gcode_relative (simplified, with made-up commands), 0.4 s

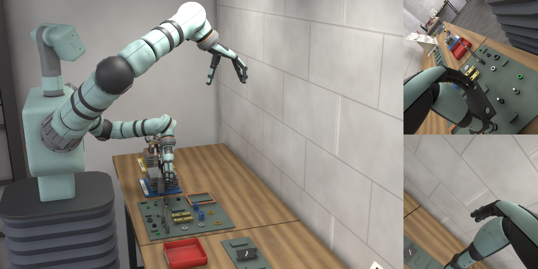R 484 -283 1464, 0 0 -100, 100 0 0, 81, tips 13 -10 103, 18 89 104, 3 90 105. L 379 191 1002, -2 0 -100, 2 100 0, 64, tips 13 0 105, 20 -77 105, 5 -78 105. Base. Camera 85 -1640 1756, 22 93 -30, 97 -24 -3

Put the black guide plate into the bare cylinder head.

T1 G91 G1 X0.0 Y0.3 Z0.1
T2 G91 G1 X-9.7 Y89.1 Z26.6 A0.3 B1.3 C1.8 S50.0
